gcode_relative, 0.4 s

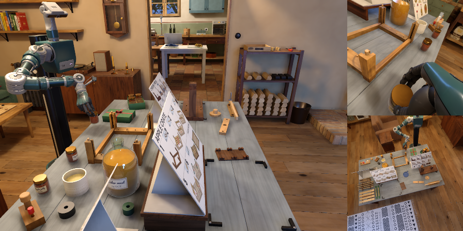R 518 -232 111, 30 18 -94, 49 -87 0, 42, tips 15 17 124, 24 73 126, 6 73 126, -10 41 58, -21 41 53. Base. Camera 1496 -1245 656, -36 84 -40, 92 39 -1

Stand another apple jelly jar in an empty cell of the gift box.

G91 G1 X7.5 Y57.5 Z45.5 A-0.3 B0.0 C8.1 S27.2
M100 (ring) -0.5 0.8 -1.0
M100 (little) -0.3 0.8 -1.8
